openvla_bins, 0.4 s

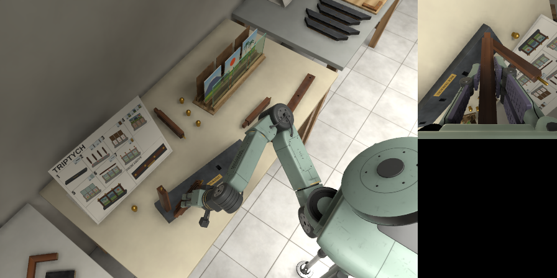R -67 217 1269, -49 19 85, -86 -26 -44, 22. Base. Camera 1360, 0 -53 -85

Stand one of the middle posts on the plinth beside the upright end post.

136 103 138 158 131 78 23 128 128 128
